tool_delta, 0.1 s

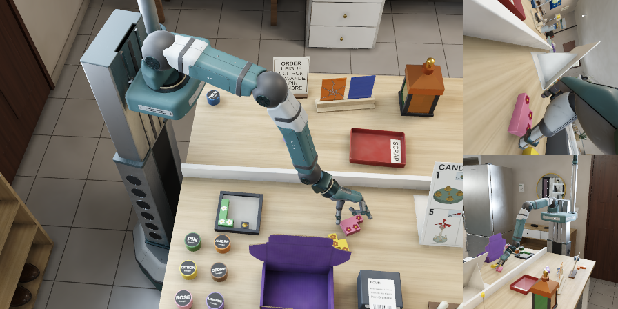R 324 1526 825, 19 85 -49, 98 -19 6, 63, tips 15 -7 124, 15 100 126, 6 43 74. Base. Camera 2373, -5 81 59, 100 6 0

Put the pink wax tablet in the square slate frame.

R504499499498481474499t500500499i500500500m500500500 B500500500
